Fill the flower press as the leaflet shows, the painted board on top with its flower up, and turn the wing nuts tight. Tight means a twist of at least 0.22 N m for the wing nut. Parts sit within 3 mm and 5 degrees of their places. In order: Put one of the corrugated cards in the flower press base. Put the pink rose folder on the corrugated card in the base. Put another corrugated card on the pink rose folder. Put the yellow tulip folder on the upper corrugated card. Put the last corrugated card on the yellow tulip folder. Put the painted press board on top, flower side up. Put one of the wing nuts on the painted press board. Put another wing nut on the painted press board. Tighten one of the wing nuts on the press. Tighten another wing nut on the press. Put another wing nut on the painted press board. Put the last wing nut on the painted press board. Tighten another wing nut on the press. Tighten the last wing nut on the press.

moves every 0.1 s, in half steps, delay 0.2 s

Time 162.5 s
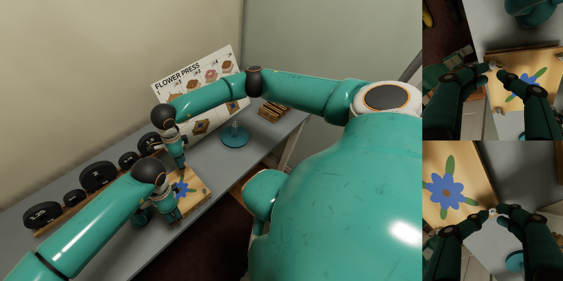C551 R463651348500600500458500591012t500485646i512514647m488514646e529594382 L461651304500600500443500582012t500515645i512486646m488485647e431578237

R503500498499392498500 L495500504502392499500
R506502498500392500500 L496502501502392499500
R506508498500392500500 L494510499500392500500e500508497
R504516499500402500500 L494516499500402500500
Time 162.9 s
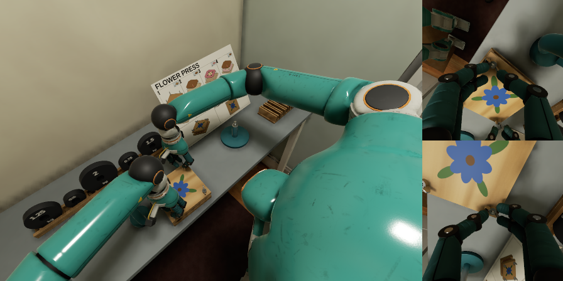C551 R464651347500600500406500533012t500485646i512514647m488514646e529592383 L460651305500600500401500517012t500515645i512486646m488485647e431579237

R503524500 L497522500
R500524500500504500500 L500524500500504500500
R497516500500560500500 L503516500498560501500
R496506501500596500500 L506506501500596500500
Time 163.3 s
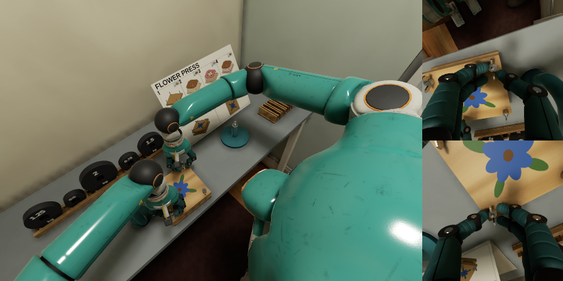C551 R464654347500600500402500482012t500485646i512514647m488514646e530591383 L459655305501600500406500466012t500515645i512486646m488485647e431582237

R494502502500614500500 L506502501500614500500
R494502502500616500500e501520494 L506502498500616500500e499486506
R495502504500616500500m500499500 L506500498500616500500
R496500505500616500500 L505500496500616500500t500499500
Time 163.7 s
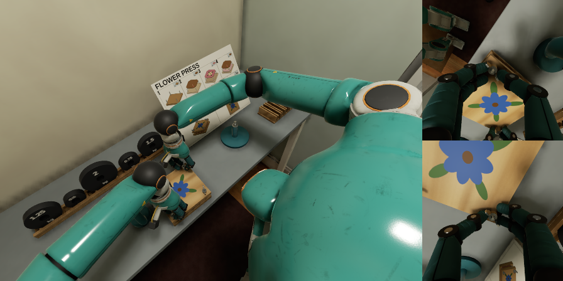C551 R463656347500600500414500551013t500485646i512514647m488515646e529594382 L460656305500600500406500535013t500516645i512486646m488485647e432582238

R496500505501616502500 L504500495500616500500i500501500
R499500506501616502500 L502500493500616500500
R500500507500616500500t500501499 L501500494498618501500e500484500
R500500507500614500500m500498500 L499500496498614501500t500498500
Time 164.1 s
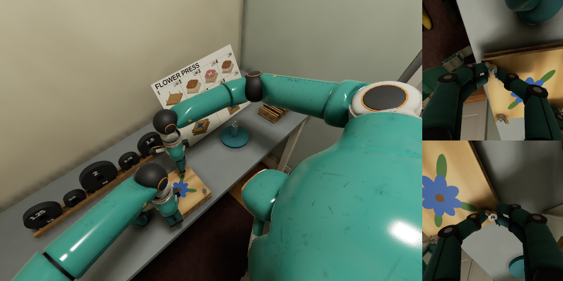C551 R463656348500600500482500598013t500484646i512514647m488515647e529598381 L461656304500600500466500594014t500516646i512485647m488485647e431580238

R502502506500616500500e506524495 L499500496500614500500
R504502505500616500500t500502499 L498500494499616498500i500502500
R504500505500618500500 L496500495499618498500
R505500504502616499500t500502499 L495500496500616500500i500503500
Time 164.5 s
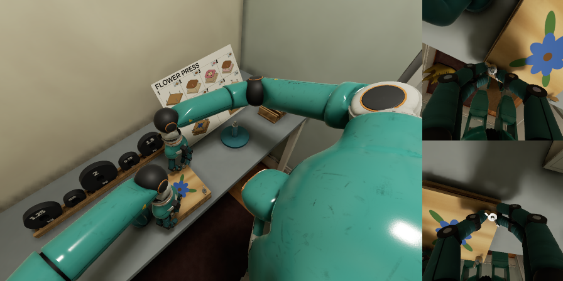C551 R463656349500600499563500578013t500484646i512514647m488514647e531601381 L461656303500600500549500587013t500516646i512485647m488485647e431577237

R506500501502618499500 L493502498500618500500t500498499e500486500
R506498501500600500500t500503499 L494500499500600500500
R501490502500518500500 L498490501500518500500
R496480501500432500500m500498499e494482505 L504480502500432500500i500502499
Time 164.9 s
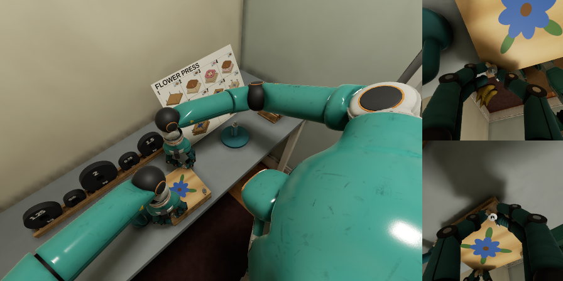C551 R464656350500600500600500503013t500484645i512514647m488514647e532606380 L460656302500600500598500521013t500515646i512486647m488485647e431575237

R493474498500390500500t500503500m500500499e491472504 L507474502500390500500i500502499
R495478496500382500500t500500501m500501500 L506478501500382500500t500501500i500500499
R495484496500380500500t500499501 L504486505501380502500i500499500
R496496495500380500500 L504498505500380500500i500498500e500502507
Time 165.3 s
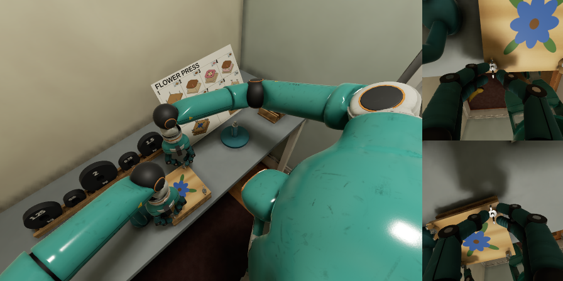C551 R463652350500600500587500549010t500487645i512514647m488513646e531603380 L461652303500600500578500563010t500514645i512488646m488485647e431574237

R498502494500380500500t500499500 L500500507500380500500
R498500494500380500500 L500500507500382500500
R501500494499382498500 L499500506502382499500
R501500494499382498500e500490503 L496500505500380500500e501504502
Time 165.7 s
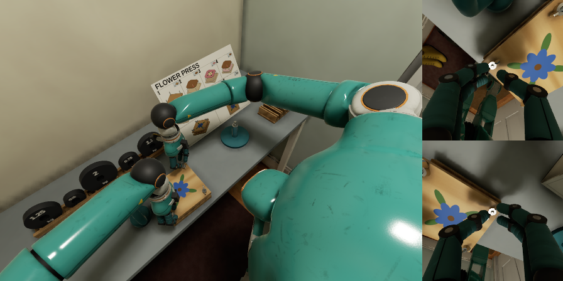C551 R463651349500600500516500599011t500486646i512514647m488514647e530597382 L461651304500600500499500600012t500515645i512486646m488485647e431574238

R504500495500380500500 L495500504500380500500
R504500495500382500500 L496500505500382500500
R505498496500380500500 L495500504500380500500
R505502496499380498500 L496502501500380500500e500504500
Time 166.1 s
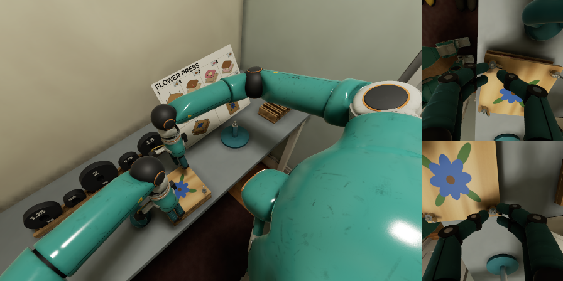C551 R463651347500600500434500575012t500485645i512514647m488514647e529594382 L460651305500600500422500563012t500515645i512486646m488485647e431575238

R506510498499380498500 L494510499501380502500
R506516501500390500500 L494516499501390502500
R503520500500442500500 L497522500
R498522501500504500500 L500522500500504500500
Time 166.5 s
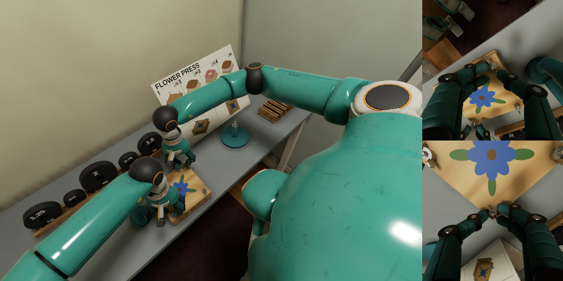C551 R464652347500600500400500496012t500485645i512514647m488514647e529591383 L459652305500600500402500479012t500515645i512486646m488485647e431577238

R497518500500560500500e501522494 L503516500500560500500
R496508501500596500500e501522494 L506508501500598500500
R496502501500612500500e500518493 L506502501500612500500
R494502502500616500500m500499500 L506500498499616498500
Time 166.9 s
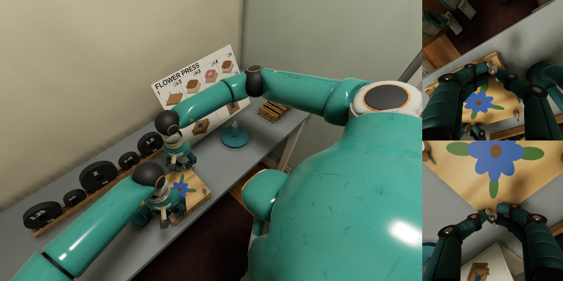C551 R464656347500600500400500510012t500485646i512514647m488515647e530594383 L459656305500600500400500493013t500515645i512486646m488485647e431580238

R495500504500618500500 L506500498500616500500i500501500
R496502505501618502500 L505502496500616500500t500499500e500486503
R496500505501616502500 L504500495498618501500
R499500506500616500500m500498499 L504500495498618501500t500498500i500502500
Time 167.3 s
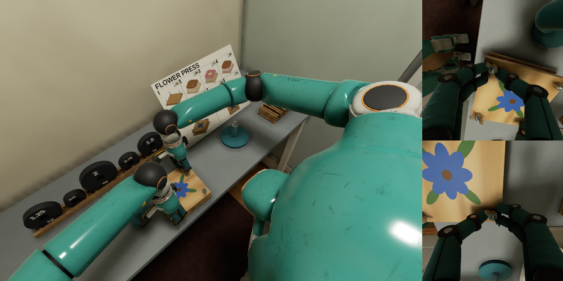C551 R463656348500600500443500582013t500484646i512514647m488515647e529597381 L461656305500600500429500570014t500516646i512485647m488485647e431579238

R499500506500618500500 L501500494500618500500
R499500506500616500500e505522496 L499500496500616500500
R502500506501616502500 L498500494500614500500
R504502505501616502500 L498500494498616501500i500503499e500486497
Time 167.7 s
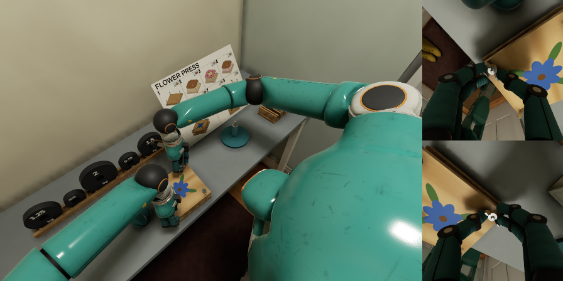C551 R463656349500600500525500597013t500484646i512514647m488515647e530600381 L461656304500600500508500600013t500516646i512485647m488485647e431576238

R504500505500616500500t500502499 L496500495498616501500t500498499
R505500504500616500500m500498499 L495502496499616498500
R506502501502616499500e506528491 L493502498499616498500i500503499
R506500501500608500500 L494500499500608500500
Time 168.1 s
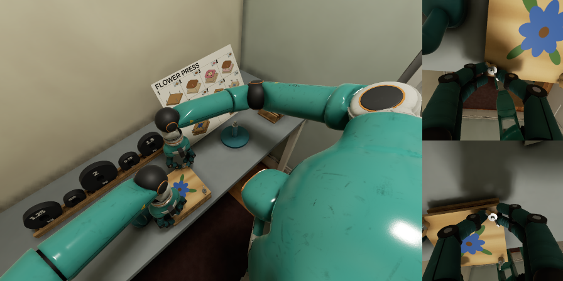C551 R463656350500600500590500544013t500484646i512514647m488515647e532605380 L461656302499600500581500559013t500515646i512485647m488485647e431574238

R504500502500570500500m500498500 L497500500500570500500i500503499
L498500501500526500500
Rm500498500 L500500500
R500500500500500500500t500502500
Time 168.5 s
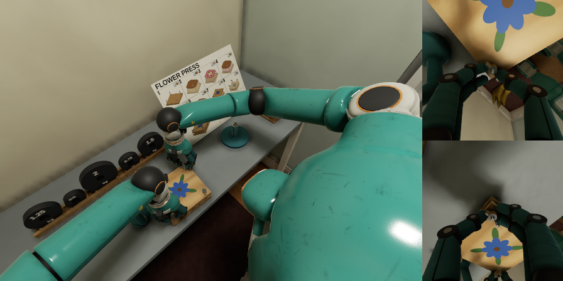C551 R464656350500600500599500483012t500484645i512514647m488514646e533609379 L460656302500600500600500500012t500515646i512486647m488485647e431573237

hold
R500500500500504500500t500503500
R500500500500524500500e499488506
R502500499500532500500 L500498500500494500500
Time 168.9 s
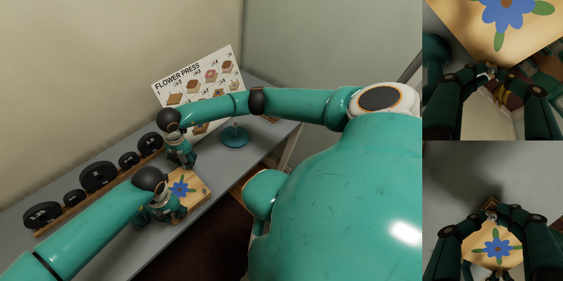C551 R464656350500600500598500482012t500485646i512514647m488514647e533609378 L460656302500600500600500500012t500515645i512486647m488485647e431573237

R500490500500482500500t500502499 L503490500500456500500e500490503
R496480501500418500500 L504480502500416500500
R494474502500386500500m500499500 L505474504500398500500
R494476499500380500500t500499500m500501500 L505476504500392500500t500501500i500499500
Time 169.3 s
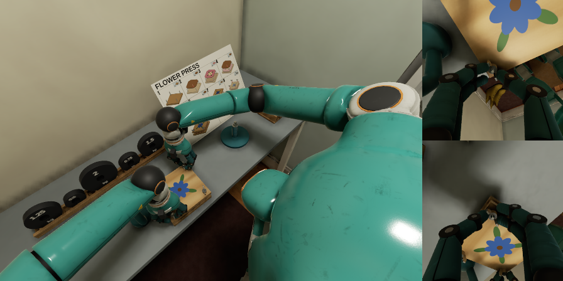C551 R464655350500600500599500486010t500486646i512514647m488513646e532607379 L460655302500600500598500522011t500514645i512487646m488485647e431572237

R495488496499382498500 L504488502500392500500
R496496495499382498500t500498500 L502496503500394500500i500498501e501498504
R496500495500380500500 L501500504500394500500
R496498495500380500500t500499500 L500500507500392500500
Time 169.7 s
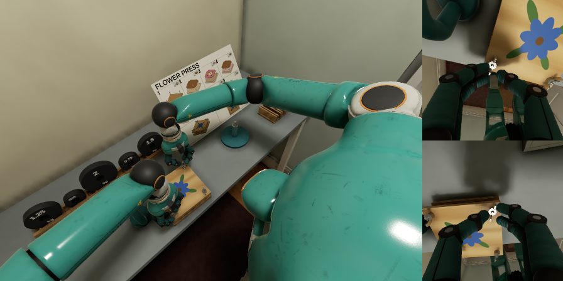C551 R463651349500600500574500568011t500486645i512514647m488513646e530600382 L461651303500600500553500585011t500515645i512487646m488485647e431571237

R498500494500380500500 L501502504500394500500
R501500494500382500500e498490501 L499500506501394502500e501502504
R502500493499380498500 L498500507501392502500
R504500495499380498500 L496500505500394500500
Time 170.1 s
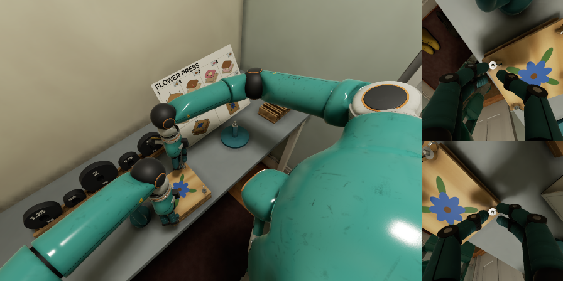C551 R462651348500600501493499600012t500485645i512514647m488514646e529595382 L461651304500600500477500597012t500515645i512486647m488485647e431572238

R503500498500380500500 L497500502502394499500
R505502496498382501500 L496500501500394500500e500500500
R505508496499382498500 L494500502500392500500
R504516499500392500500 L494502502500394500500
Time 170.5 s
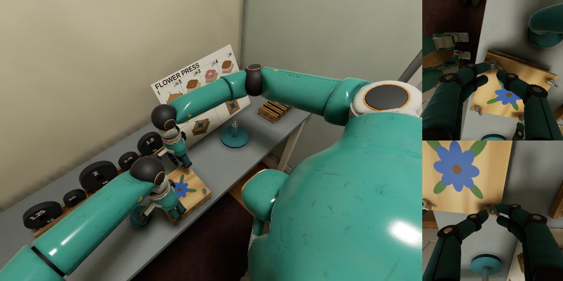C551 R463651347500600500418500557012t500485645i512514647m488514646e529593383 L460651305500600500414500551012t500515645i512486647m488485647e431574239

R502522499500442500500 L494510499500394500500
R500524500500494500500 L496516498500402500500
R500516500500510500500 L497522500500450500500
R500506500500514500500 L501524502500504500500e501506504
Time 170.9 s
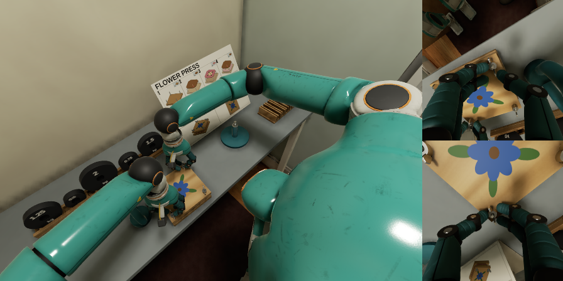C551 R464655347500600500400500503012t500485645i512514647m488514646e529592383 L459653305500600500403500475012t500515645i512486647m488485647e431575238

R497500500500550500500 L504516502500560500500e500498507
R496500501500592500500 L506506501500598500500e501494504
R497504502500612500500e501522494 L506502498500614500500
R495502504500614500500 L504500499500614500500
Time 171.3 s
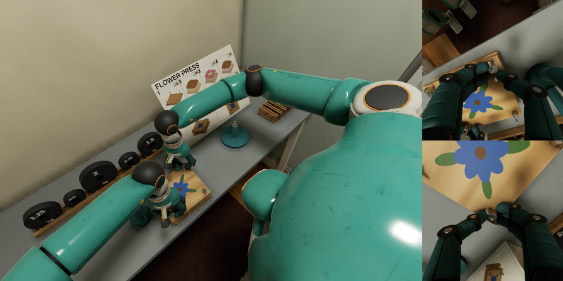C551 R464656347500600500405500531012t500485645i512514647m488514646e529593383 L460656305500600499400500491012t500515645i512486647m488485647e431577239

R496502505500616500500t500501500 L506500498500616500500t500499500i500501499
R496500505501616502500 L505498496500616500500
R499500506501616502500 L504500495500616500500e500488500
R499500506500616500500t500502500 L504500495500616500500
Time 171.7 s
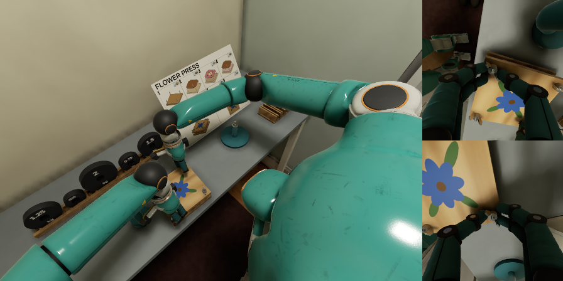C551 R463656348500600500461500592013t500484646i512514647m488515647e529597382 L461656305500600500428500569014t500516646i512485647m488485647e431576240

R500500507500618500500 L502500496500616500500t500498500
R502500506500616500500m500498500e506522495 L501500494498616501500i500502499
R504500505500616500500 L498500494498616501500
R504502505500616500500t500502499 L498500494500618500500i500503499
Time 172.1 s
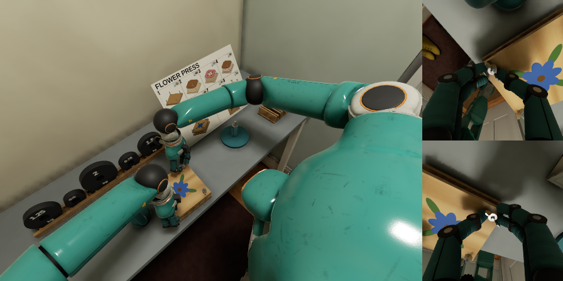C551 R463656349500600500545500589013t500484646i512514647m488515647e530600381 L461657304500600500505500600013t500516646i512485647m488485647e431574239

R505502504502616499500 L496500495499618498500e500488497
R507500502502616499500t500503499m500498499 L495500496500616500500
R506500501501618502500m500498499 L495500496500616500500t500498499
R506502501501610502500e506530491 L494500499500608500500i500503499
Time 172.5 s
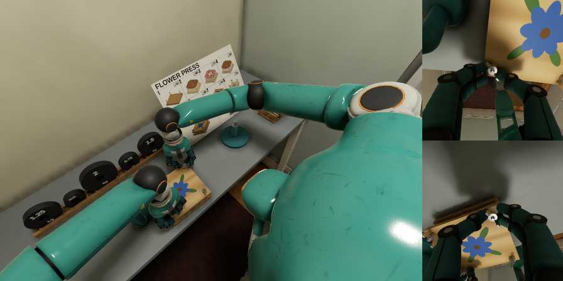C551 R464656350500600500597500524013t500484646i512514647m488514647e532605380 L461656302500600500580500560013t500516646i512485647m488485647e431572239

R504500499500568500500 L496500501498568501500
Rt500502499 L498500501500526500500
R500500500500504500500 L500500500
L500500500500500500500i500503499
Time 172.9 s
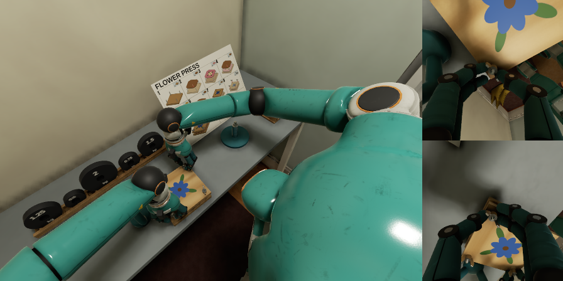C551 R465656350500600500593500463012t500485646i512514647m488514647e533610379 L460657302500600500600500503013t500515646i512486646m488485647e431571238

hold
R500498500500492500500 L500498500500492500500
R497488500500452500500 L503488500500452500500e500490500
R496478501500410500500 L504478502500410500500i500503500e500486500
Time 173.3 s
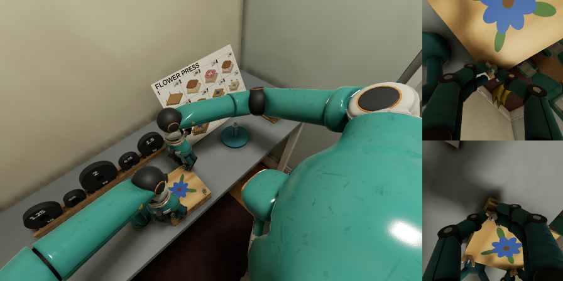C551 R465656350500600500593500463012t500485645i512514647m488514647e533610378 L460657302500600500600500503012t500515646i512486646m488485647e431571238

R496476498500390500500t500501500m500499500 L505476504500392500500i500501501e500488500
R496478495500386500500t500499500m500501500 L502480506500386500500t500501500i500499501e501494502
R498486494500386500500 L498486507500384500500i500498500e501498502
R501494494500386500500 L496496505500386500500e501500502
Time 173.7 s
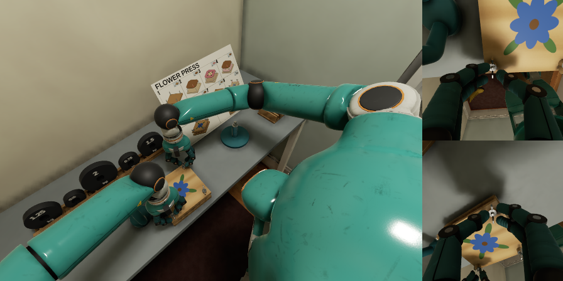C551 R464652349500600500596500527010t500487645i512514647m488513646e531605380 L460652303500600500578500562010t500514645i512488647m488485647e431569238

R505502496499386498500 L497502502500386500500
R503500498500386500500 L496500501501386502500
R504500499500388500500 L496500498500386500500
R506498501500386500500e503488508 L496500495500384500500e498500494
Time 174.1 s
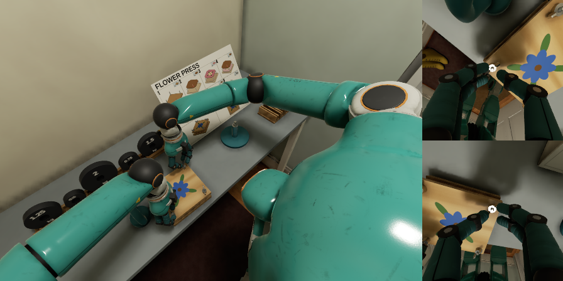C551 R464651349500600500544500590011t500485645i512514647m488514646e531599382 L460651304500600500504500600012t500515645i512486646m488485647e432569239

R505500504499386498500 L496500495500386500500
R504502505500394500500 L498502494501394502500
R501508504500432500500 L499510496500432500500
R501516502 L500516497
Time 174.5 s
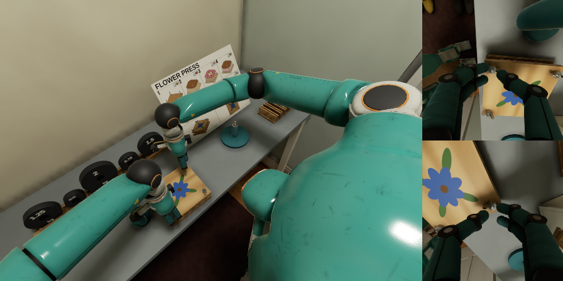C551 R465651349500600500462500593011t500485645i512514647m488514646e531596383 L459651303500600500428500569012t500515645i512486646m488485647e431570237

R500522500 L500522500
R500522500500508500500 L500522500500508500500
R502516499500544500500 L500514503500546500500
R502508496500582500500 L498508504500586500500e500494507
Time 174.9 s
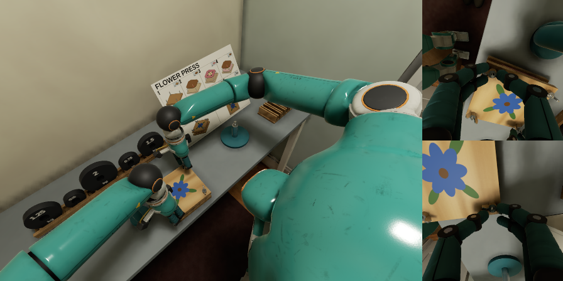C551 R465655349500600500445500583011t500485645i512514647m488514646e532596384 L459655302500600500416500554012t500515645i512486646m488485647e431572237

R501502494500600500500 L496504505500606500500e500490507
R501502494500604500500t500499501 L498500507500610500500
R499502496501604502500e501524492 L499500506500610500500
R496502495501604502500i500499500 L501500504500610500500m500501499
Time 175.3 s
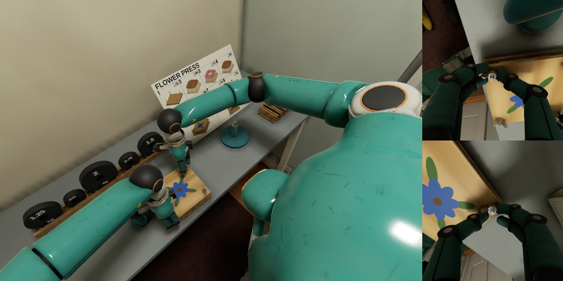C551 R466656348500600500501500600011t500485645i512514647m488514646e532599383 L458657303500600500464500593012t500515645i512486646m488485647e431572238

R496500495500606500500 L502500506500612500500t500501501
R496500495500606500500 L502500506500610500500e502492509
R496500498500606500500 L504500505500610500500
R496500498500604500500 L504500505500610500500
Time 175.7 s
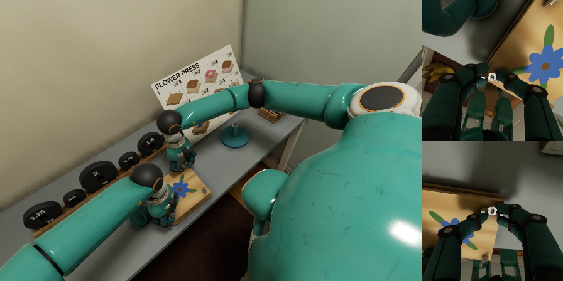C551 R465656347500600500571500570012t500485646i512514647m488514646e532604381 L458657304500600500544500590012t500515645i512486646m488485646e431572239

R494500499500604500500 L505500504500612500500
R494500499502604499500e497506492 L504500502498612501500m500502500
R494500502500606500500 L506500501498612501500
R494500502500606500500t500501500 L506500501500610500500e502490506
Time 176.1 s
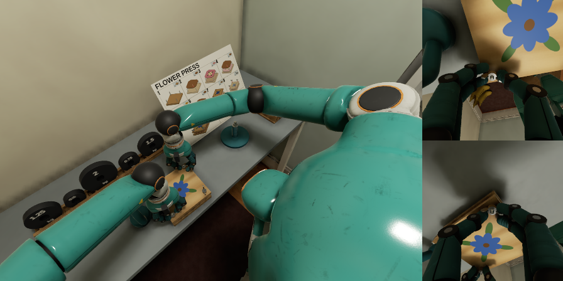C551 R464656347500600500600500500012t500484646i512514647m488514646e531608379 L459657305500600500596500529012t500515646i512486646m488485646e432571241

R495500504500606500500e497496500 L504500499500610500500
R496500505500602500500t500501499 L506500498500608500500
R496500505500590500500 L506500498499594498500t500499499
R497500502500576500500 L505500496499578498500
